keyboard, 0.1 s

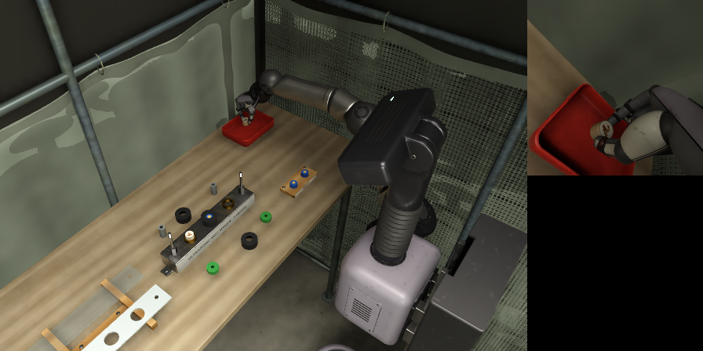R -64 910 1168, 0 100 0, -73 0 68, 9, tips 13 24 104, 13 52 105, 6 38 53, -8 36 47. Base. Camera 977, -1 71 71, 100 1 0

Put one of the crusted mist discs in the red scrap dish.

> f5 x9
